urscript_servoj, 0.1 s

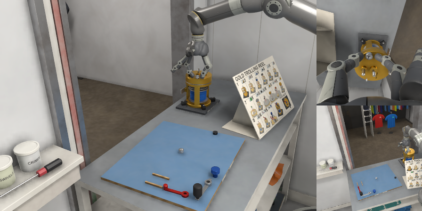R joints -8 59 -23 54 -3 85 -39, 786 -32 1006, 0 0 -100, 100 5 0, 31, tips 0 -28 176, 30 125 157, 0 26 178, -30 124 157. Torso joints 818. Base. Camera 98 1320 1522, 52 -75 -41, -83 -56 -4
servoj([-0.1394, 1.0223, -0.4101, 0.9368, -0.0603, 1.4767, -0.6862])
rq_move(203)
set_thumb([0.000, -0.028, 0.176])
set_index([0.030, 0.125, 0.157])
set_middle([0.000, 0.026, 0.178])
set_ring([-0.030, 0.124, 0.157])
set_torso([0.818])
set_base([0.000, 0.000, 0.0000])

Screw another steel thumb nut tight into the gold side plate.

servoj([-0.1372, 1.0223, -0.4051, 0.9358, -0.0646, 1.4762, -0.7056])
rq_move(226)
set_thumb([0.000, -0.023, 0.175])
set_index([0.030, 0.124, 0.158])
set_middle([0.000, 0.019, 0.176])
set_ring([-0.030, 0.122, 0.159])
set_base([0.000, 0.000, 0.0004])
